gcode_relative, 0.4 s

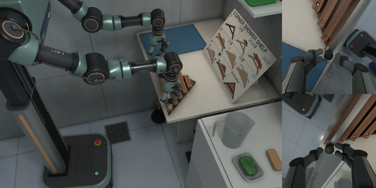R 615 -118 94, 0 0 -100, 77 64 0, 30, tips 0 -24 145, 12 23 146, -12 23 146. L 591 204 95, 0 0 -100, -84 -55 0, 31, tips 0 25 146, 12 -23 146, -12 -24 147. Base. Camera 464 -940 1098, 1 66 -75, 100 -7 -5

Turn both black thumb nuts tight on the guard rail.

T1 G91 G1 X1.7 Y-0.6 Z0.1 A0.1 B0.1 C46.5 S30.5
T2 G91 G1 X0.9 Y-1.3 Z-0.5 A0.0 B0.2 C44.8 S31.1
